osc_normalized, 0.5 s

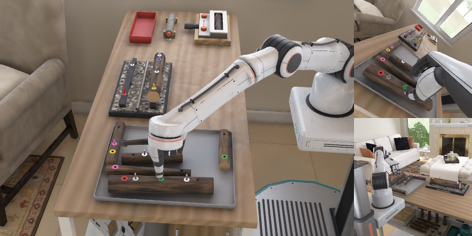R 635 352 116, 1 -8 -100, 8 -99 8, 59, tips 22 26 177, 30 106 178, 6 106 178, -18 107 173, -39 110 156. Base. Camera 516 1390 1072, 5 -80 -60, -100 -8 2

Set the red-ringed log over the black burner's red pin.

[-0.005, 0.032, -0.157, -0.002, -0.001, -0.025, 0.14, 0.000, 0.000, 0.000, 0.000, 0.000, 0.000, 0.000, 0.000, 0.000, 0.000, 0.000, 0.000, 0.000, 0.000, 0.000, 0.000, 0.000, 0.000]
